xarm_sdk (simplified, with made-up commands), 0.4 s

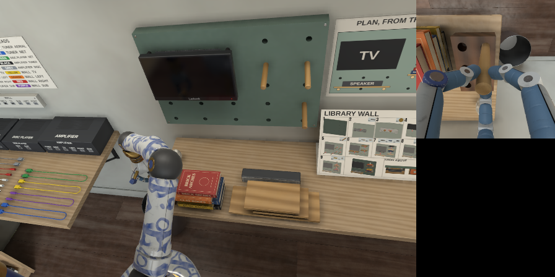R 505 204 168, 1 -1 -100, 51 86 0, 13, tips 0 -16 145, 10 6 145, -14 8 145. Base. Camera -135 -381 1186, 63 27 -73, 20 -96 -18
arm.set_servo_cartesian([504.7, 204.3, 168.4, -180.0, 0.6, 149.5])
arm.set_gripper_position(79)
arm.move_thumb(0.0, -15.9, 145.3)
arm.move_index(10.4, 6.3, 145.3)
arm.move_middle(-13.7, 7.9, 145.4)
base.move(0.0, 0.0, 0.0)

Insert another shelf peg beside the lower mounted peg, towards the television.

arm.set_servo_cartesian([506.1, 202.2, 225.5, -180.0, 0.6, 149.5])
arm.set_gripper_position(0)
arm.move_thumb(0.0, 1.7, 135.5)
arm.move_index(-12.1, -7.4, 129.6)
arm.move_middle(9.2, -5.2, 130.4)
